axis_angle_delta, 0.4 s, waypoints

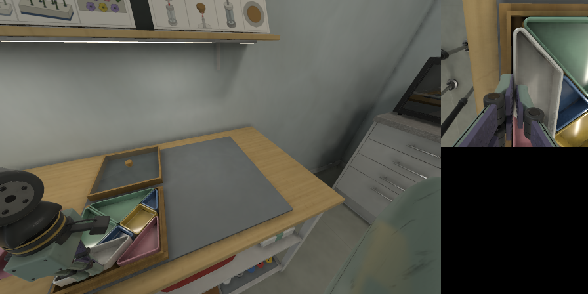R 488 120 74, 0 0 -100, 97 -23 0, 3. Base. Camera 229 -50 472, 68 -47 -56, -57 -82 0

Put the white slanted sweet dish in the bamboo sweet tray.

position: 0.0 0.0 -1.1; rotation: 0.35 -0.93 -0.10 0.1; gripper: 0.0
base: 0.0 0.0 0.0
